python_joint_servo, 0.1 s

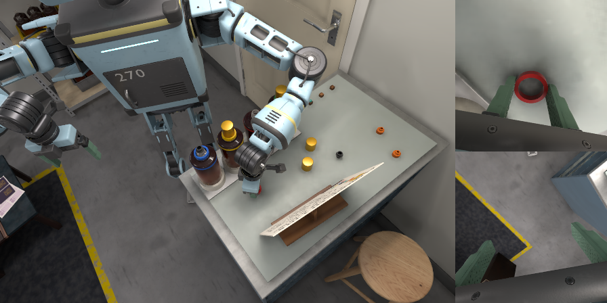R joints 123 47 -99 117 -72 90 -111, 379 -197 286, 0 0 -100, 0 100 0, 110. L joints 80 51 -89 99 75 -77 -60, 448 283 26, 0 0 -100, 94 -34 0, 44. Torso joints 507. Base. Camera 832 263 910, -53 -5 -85, 13 98 -14
right.servo_j([2.154, 0.818, -1.727, 2.049, -1.258, 1.573, -1.930])
right.gripper.move(0.110)
left.servo_j([1.391, 0.888, -1.555, 1.723, 1.308, -1.350, -1.056])
left.gripper.move(0.044)
torso.move(0.507)
base.move(0.000, 0.000, 0.000)

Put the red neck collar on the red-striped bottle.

right.servo_j([2.156, 0.818, -1.727, 2.050, -1.257, 1.573, -1.929])
left.servo_j([1.415, 0.903, -1.538, 1.755, 1.326, -1.385, -1.038])
left.gripper.move(0.034)
